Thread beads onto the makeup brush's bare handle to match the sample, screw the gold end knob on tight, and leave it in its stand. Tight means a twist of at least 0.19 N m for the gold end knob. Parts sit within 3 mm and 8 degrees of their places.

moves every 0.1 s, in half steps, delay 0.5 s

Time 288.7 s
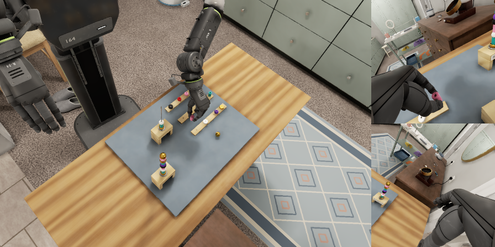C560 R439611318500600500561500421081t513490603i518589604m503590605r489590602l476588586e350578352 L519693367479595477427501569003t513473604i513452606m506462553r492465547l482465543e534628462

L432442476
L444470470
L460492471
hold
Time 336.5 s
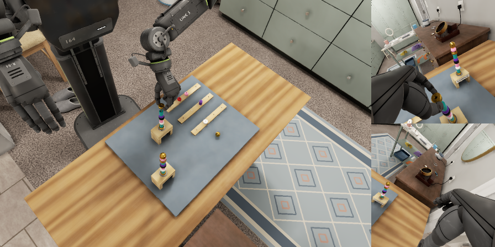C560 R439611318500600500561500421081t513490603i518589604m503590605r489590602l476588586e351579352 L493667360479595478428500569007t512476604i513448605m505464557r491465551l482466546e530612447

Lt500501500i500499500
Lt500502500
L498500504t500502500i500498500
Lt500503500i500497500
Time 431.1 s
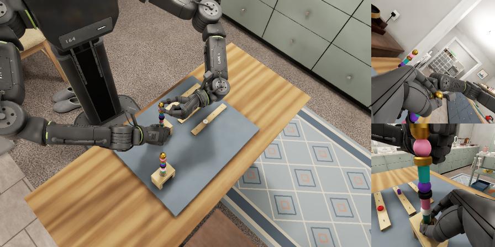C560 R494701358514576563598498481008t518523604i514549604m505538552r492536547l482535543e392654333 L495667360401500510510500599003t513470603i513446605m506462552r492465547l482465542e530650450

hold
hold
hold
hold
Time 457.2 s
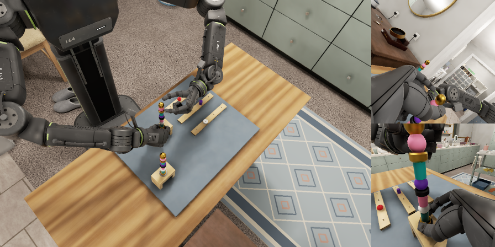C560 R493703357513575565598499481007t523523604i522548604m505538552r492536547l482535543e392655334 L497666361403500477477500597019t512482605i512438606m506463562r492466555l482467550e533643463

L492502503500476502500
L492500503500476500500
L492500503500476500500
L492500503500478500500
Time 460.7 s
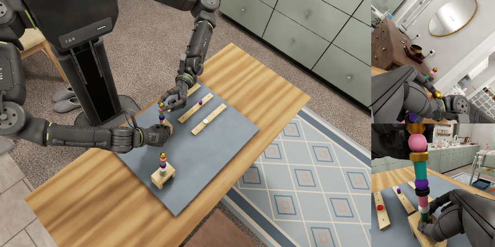C560 R493703357513575565598499481007t523523604i522548604m505538552r492536547l482535543e392656334 L494667360416500446446500584003t513471603i513446607m506463558r492466552l483467547e530657476

L504500496500518500500i513550461m500500498r500499499l500499499
L504500496500520500500
L504502498500522500500
L504502498500524500500
L504500498500526500500m500499499r499499499l500499499
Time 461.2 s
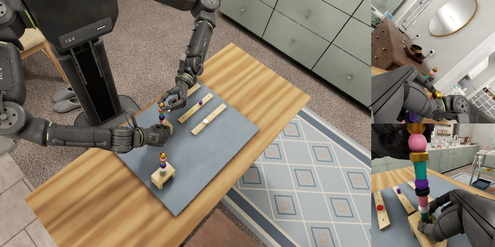C560 R493703357513575565598499481007t523523604i522548604m505538552r492536547l482535543e392656334 L494667360416500446446500584003t513470603i513446607m506463555r492466549l482467545e530656475

L504500496500528500500
L504500496500528500500
L506500496500528500500
L504500496502528500500
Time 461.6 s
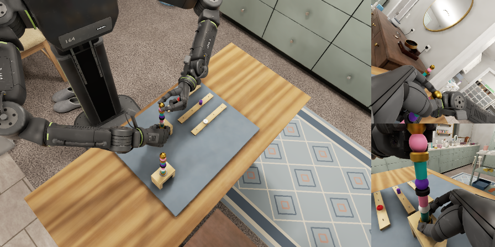C560 R493703357513575565598499481007t523523604i522548604m505538552r492536547l482535543e392656334 L494667360410500456456500590003t513470603i512446606m506463553r492466548l482466544e532650471

L504500496502530500500
L504502496500530500500
L504502496500528500500
L504500496500526500500
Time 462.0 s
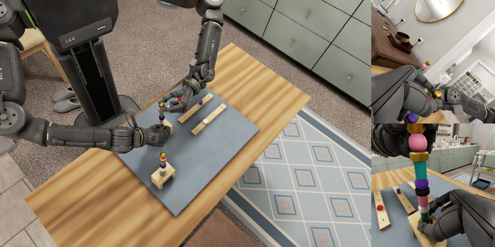C560 R494703357513575565598499481007t523523604i522548604m505538552r492536547l482535543e392656334 L494667360405500469469500595004t513471603i513447606m506462552r491465547l482465543e533645465

L504500496500526500500
L502500496500526500500
L502502498500524500500
L502500498500522500500
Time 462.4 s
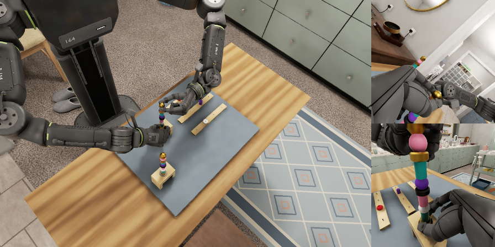C560 R494703357513575565598499481007t523523604i522548604m505538552r492536547l482535543e392655334 L494667360401500485485500599004t513471603i513447606m506462552r491465547l482465543e533643458

L502500498500520500500
L502500498500514498500
hold
hold
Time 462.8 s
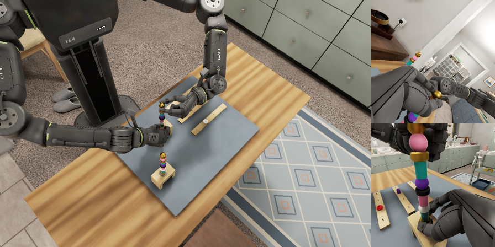C560 R494703357513575565598499481007t523523604i522548604m505538552r492536547l482535543e392655334 L494667360400500498498500600004t513471603i513447606m506462552r491465547l482465543e532642451

hold
L504502500500504500500
L504502498500506500500
hold
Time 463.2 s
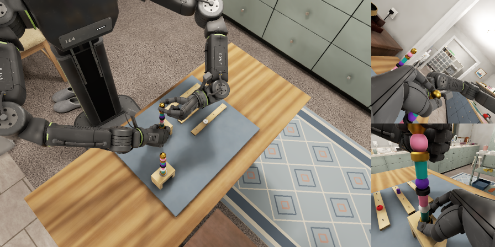C560 R494703357513575565598499481007t523523604i522548604m505538552r492536547l482535543e392655334 L494667360401500511511500599003t513470603i513447606m506462552r491465547l482465543e530642446

hold
hold
Lt506463476r500499499
hold
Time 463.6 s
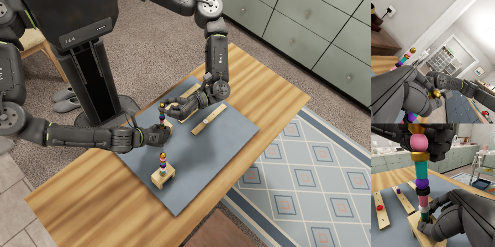C560 R494703357513575565598499481007t523523604i522548604m505538552r492536547l482535543e392655334 L494667360401500513513500599003t513470603i513447606m506462552r491465547l482465543e530642445

hold
hold
L502500500
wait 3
Lt503475488i507535482
L504502500t500496499i501507499
L504502500500502500500t500501500i500499500
Lt500499499i499497500
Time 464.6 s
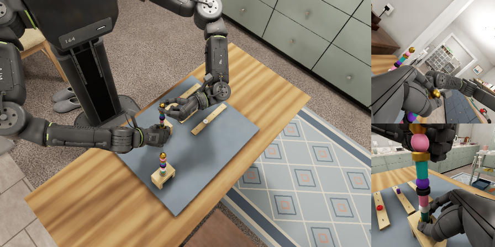C560 R494703357513575565598499481007t523523604i522548604m505538552r492536547l482535543e392655334 L493667359401500515515500599002t513469603i513448606m506462552r491464547l482465543e530642444

Lt500499499i499497499
Lt500500499i500497499
Lt500505500i500494499m500501502r500501502l500501502
Lt500508500i500494500m500501504r500501503
L502500502t500508501i500496500m499500505r500502506l500502505
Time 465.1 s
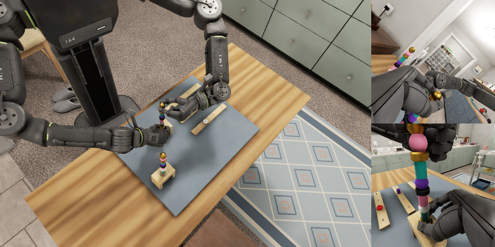C560 R494703357513575565598499481007t523523604i522548604m505538552r492536547l482535543e392655334 L494667359401500515515500599007t513473604i513447606m506462552r491464547l482465543e530642444

Lt500504501i500499500m499500505r500500504l500500503
Lm500500505r500500502l500500502
Lt500499500i500501500r500500502l501500501
Lm500501503l501500501
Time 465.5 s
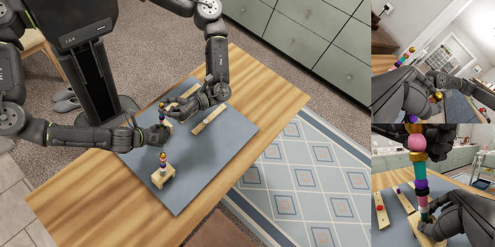C560 R494703357513575565598499481007t523523604i522548604m505538552r492536547l482535543e392656334 L494667359401500516516500599011t513476604i512443605m506462553r491464547l482465543e530642443

Lm500500502l500500501
Lr500500502l500500501
Ll500500501
hold
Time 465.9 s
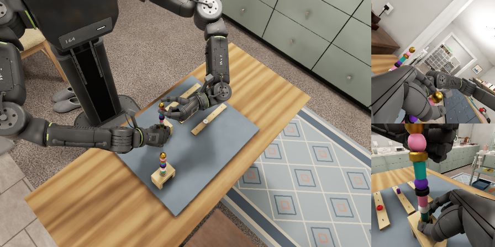C560 R494703357513575565598499481007t523523604i522548604m505538552r492536547l482535543e392656334 L494667359401500516516500599019t512482605i512439605m505463560r491465552l481466547e530642444

Ll500500501
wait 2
L500500504500480502500l501500501
L501500508500460502500
L501500512500436500500
L501498514500426500500
L501500514500424500500
L499500514502434500500
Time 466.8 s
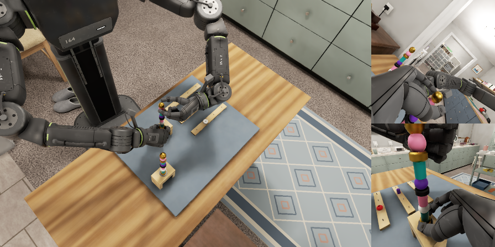C560 R494703357513575565598499481007t523523604i522548604m505538552r492536547l482535543e392656334 L494667359401500516516500599018t513482604i513440605m506463562r492466555l482467549e530642444

L501502510502456500500
hold
hold
hold
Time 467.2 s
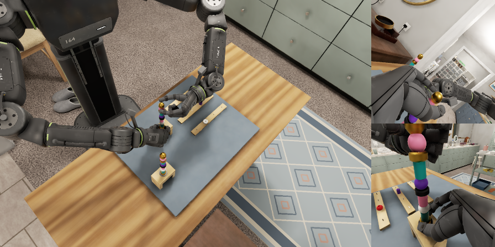C560 R494703357513575565598499481007t523523604i522548604m505538552r492536547l482535543e392656334 L494667360401500486486501599018t513482604i513440605m506463562r492466555l482467550e533643458

hold
hold
Lt500496500i500506500
hold
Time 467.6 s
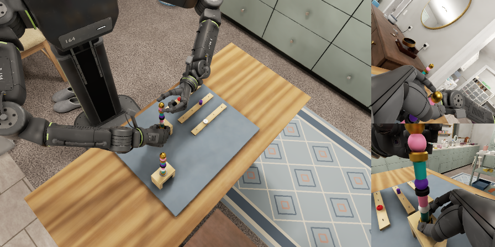C560 R494703357513575565598499481007t523523604i522548604m505538552r492536547l482535543e392656334 L494667360409500458458500591018t513482604i513440605m506463562r492466555l482467550e532649471

Lt500496500i500506500
Lt500496500i501506500
Lt500496500i500501500
Lt500496500
Lt500496500
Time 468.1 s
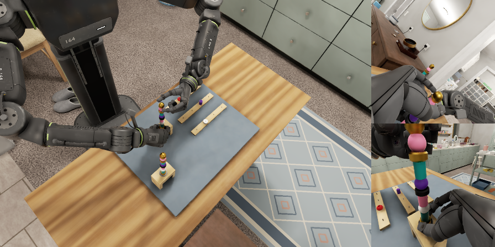C560 R494703357513575565598499481007t523523604i522548604m505538552r492536547l482535543e392656334 L494667360410500457457500590016t513481604i512441606m506463562r492466555l482467550e532649471

Lt499500500i501504499
Lt501484495i503520493m500500499r500500499l500500499
Lt503474488i506530486m500500497r500500497l500500498
Lt503474488
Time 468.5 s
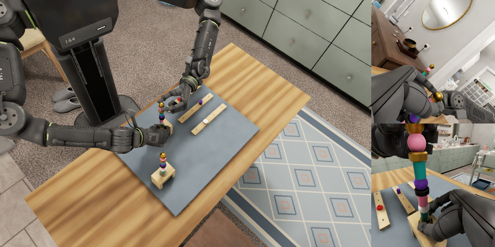C560 R494703357513575565598499481007t523523604i522548604m505538552r492536547l482535543e392656334 L494667360410500457457500590008t513475604i513446606m506463562r492466555l482467550e532649471

Lt504470485i507531483m500500497l501500498
Li507532483m500500497r500500498l501500498
Lt504470484i507532482r500500498
Lt504469484i507533481m500500497r500500498l500500498
Lt504468483i507534480r500500498l500500498
Lt504467482i507535479m500500498r500500498
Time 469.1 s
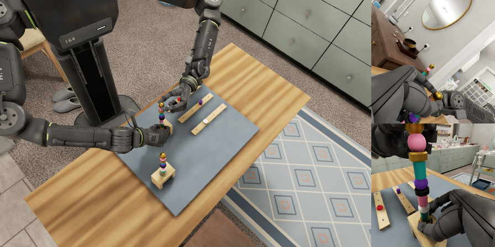C560 R494703357513575565598499481007t523523604i522548604m505538552r492536547l482535543e392656334 L494667360410500457457500590005t513473604i513448605m506463560r492466553l482467548e532649471

L502500500500508500500t505466481i508535478m500500498r500500498l500500498
L502500498500514500500i508536477m500500498r500499498
L502500498500522500500t505465480i508537477m500500498l500499499
L502500498500524500500t505464479i508537476m500499498l500499499
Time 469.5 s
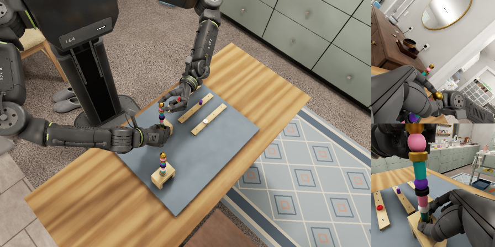C560 R494703357513575565598499481007t523523604i522548604m505538552r492536547l482535543e392656334 L494667360410500457457500590005t513472604i513448605m506463557r492466551l483467546e532649471

L502500498500524500500t505463478r500499499
L502500498500522500500i509538475l500499499
L502500500500516500500
hold
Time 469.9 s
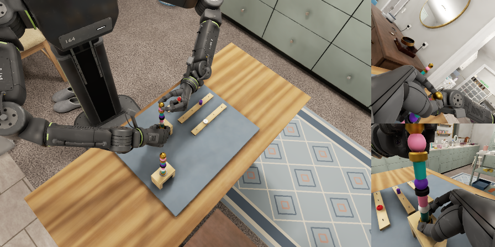C560 R494703357513575565598499481007t523523604i522548604m505538552r492536547l482535543e392656334 L494667360408500460460500592005t513472604i513448605m506463554r492466549l482467544e533648470

Lt505465480i508535479r499499499
L500500502500502500500t504471486i506529485m500500499
Lt502479491i504522491
Li504521491
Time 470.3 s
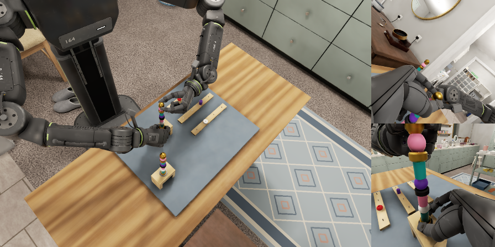C560 R494703357513575565598499481007t523523604i522548604m505538552r492536547l482535543e392656334 L494667360404500472472500596005t513473604i513448605m506462552r492465547l482465543e533645464

Lm500500501
L502500500500504500500
L502500500500510500500
L502500500500512500500
hold
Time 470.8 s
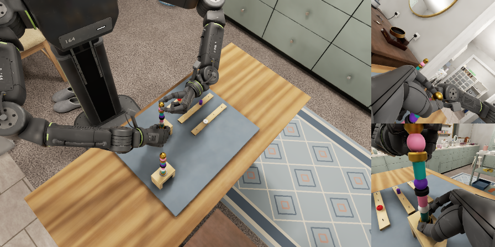C560 R494703357514575565598499481007t523523604i522548604m505538552r492536547l482535543e392656334 L494667360403500476476500597006t513473604i513448605m506462552r491464547l482465543e533644463

hold
hold
hold
hold
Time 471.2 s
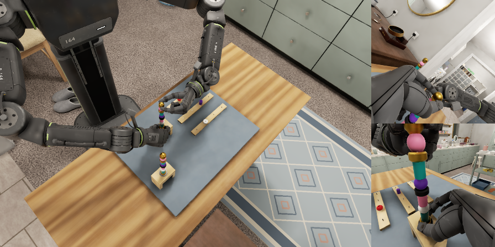C560 R494703357514575565598499481007t523523604i522548604m505538552r492536547l482535543e392656334 L494667360402500479479500598006t513474604i513448605m506462552r491464547l482465543e533644462

hold
hold
L502500500500506500500
L502500500500512500500
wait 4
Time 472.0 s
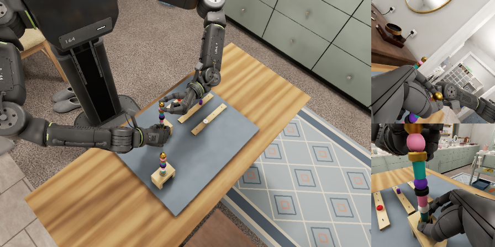C560 R494703357514575565598499481007t523523604i522548604m505538552r492536547l482535543e392656334 L494667360402500481481500598006t513474604i513448605m506462552r491464547l482465543e533643461

hold
hold
hold
L502500500500506500500
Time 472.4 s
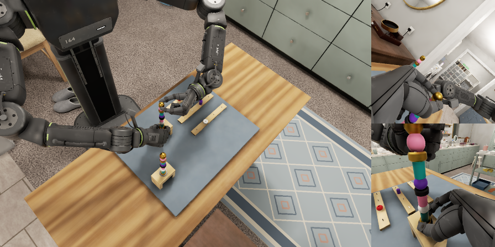C560 R494703357514575565598499481008t523523604i522548604m505538552r492536547l482535543e392656334 L494667360401500486486500599006t513474604i513448605m506462552r491464547l482465543e533643458

L502500500500512500500
L502500500500512500500
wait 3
Lt504478491i504521492
hold
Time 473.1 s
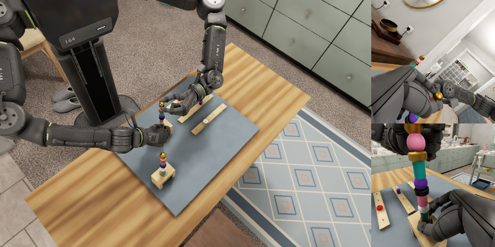C560 R494703357514575565598499481008t523523604i522548604m505538552r492536547l482535543e392656334 L494667360401500488488500599006t513474604i513448605m506462552r491464547l482465543e533642457

hold
L502500500500506500500
L502500500500512500500
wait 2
L500500502
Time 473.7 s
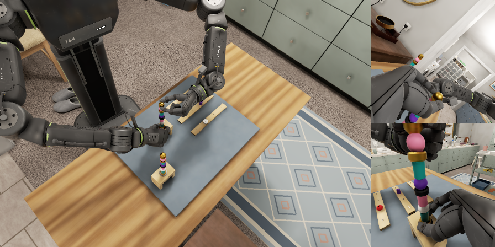C560 R494703357514575565598499481008t523523604i522548604m505538552r492536547l482535543e392656334 L494667360400500491491500600006t513474604i513448605m506462552r491464547l482465543e533642456

hold
hold
hold
hold
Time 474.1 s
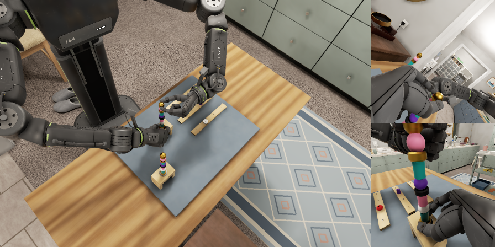C560 R494703357514575565598499481008t524523604i522548604m505538552r492536547l482535543e392656334 L494667360400500496496500600006t513474604i513448605m506462552r491464547l482465543e532642454

L500500500500508500500
L502500500500512500500
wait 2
L500500502
L500500502500502500500
hold
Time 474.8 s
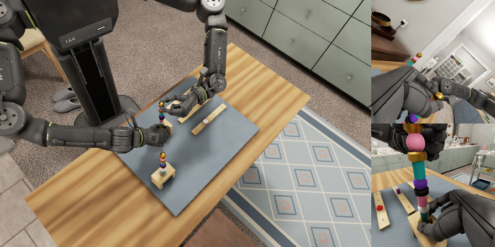C560 R494703357514575565598499481008t524522604i522547604m505538552r492536547l482535543e392656334 L494667360400500496496500600006t513474604i513448605m506462552r491464547l482465543e532642453

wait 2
Lt501488497i502511497
Lt499500500i500501500
Lt500501500i500499500
L500500500500502500500t500501500i499499500
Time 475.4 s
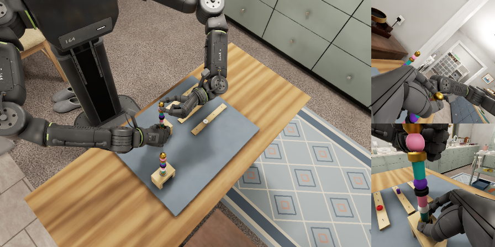C560 R494703357514575565598499481008t524522604i522547604m505538552r492536547l482535543e392655334 L494667360400500501501500600006t514474604i513448605m506462552r491464547l482465543e532642451

Lt500502500i500499500
Lt500503500i500499500
Lt500506500i500494499m500502503r500501503l500501503
Li500494499m500501505
Li500496500r500502506l501502505
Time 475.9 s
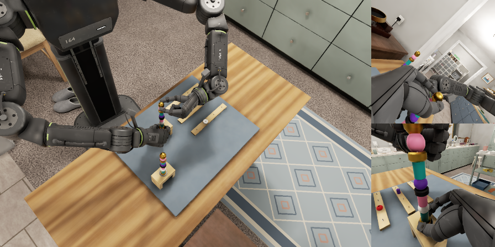C560 R494703357514575565598499481008t524522604i522547604m505538552r492536547l482535543e392656334 L494667360400500502502500600009t513475604i513446606m506462552r491464547l482465543e532642451

Li500499500m499500505r500501503l500501503
Lm499500505l500500502
Lr500500502l500500501
Lm500500502l501500501
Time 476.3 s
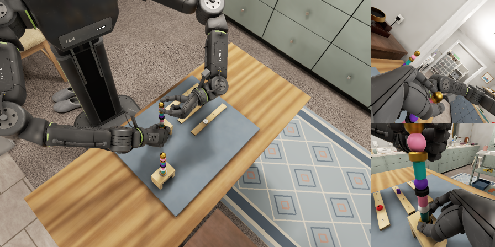C560 R494703357514575565598499481008t523523604i522547604m505538552r492536547l482535543e392656334 L494667360400500502502500600014t513479604i513442605m506463554r491465548l481465544e532642451

Lm500500501l501500501
Lm500500501r500500502l501500501
Ll500500501
hold
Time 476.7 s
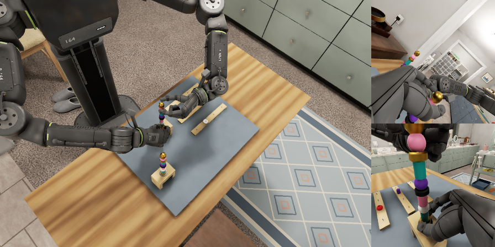C560 R494703357514575565598499481008t523523604i522547604m505538552r492536547l482535543e392656334 L494667360400500502502500600017t513481604i513440605m505463560r491466552l481467548e532642451

hold
L500500504500482500500
L501500508500460502500
L499500510498436502500
L499500512498422502500
L497500512500426500500
L497502510502436500500
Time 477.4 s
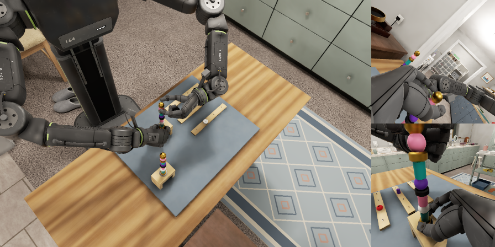C560 R494703357514575565598499481008t523523604i522547604m505538552r492536547l482535543e392656334 L494667360400500502502500600018t513481604i513440605m505463562r491466555l482467549e532642451

L495502508502448500500
L492502507502452500500
L490500507502450500500
L501502510502450500500
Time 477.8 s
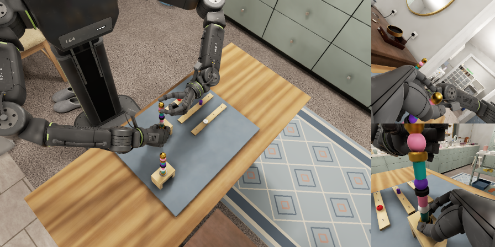C560 R494703357513575565598499481008t523523604i522547604m505538552r492536547l482535543e392656334 L494666360404499473473501596018t513481604i513440605m505463562r491466555l482467549e533645464

L509504509500462502500
L512504505
hold
hold
